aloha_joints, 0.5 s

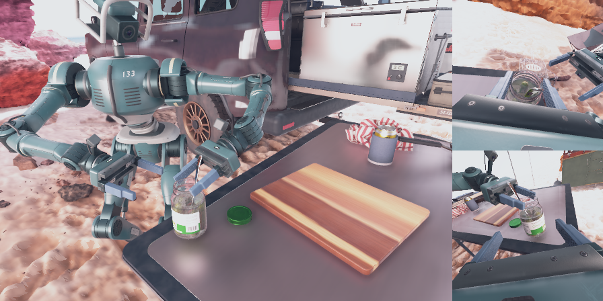R joints 71 6 -84 76 -84 12 -26, 524 229 123, 26 94 -21, 96 -27 -1, 110. L joints 84 77 -94 88 153 -37 106, 565 344 142, 62 -68 -38, -74 -67 0, 61. Torso joints 237. Camera 1089 481 464, -91 -8 -41, -7 100 -4
[1.474, 1.335, -1.633, 1.535, 2.674, -0.649, 1.843, 0.55, 1.233, 0.100, -1.465, 1.318, -1.464, 0.214, -0.447, 1.00, 0.237]

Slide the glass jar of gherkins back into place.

[1.323, 1.306, -1.445, 1.379, 2.642, -0.710, 1.842, 0.47, 1.237, 0.102, -1.468, 1.322, -1.468, 0.211, -0.438, 1.00, 0.237]
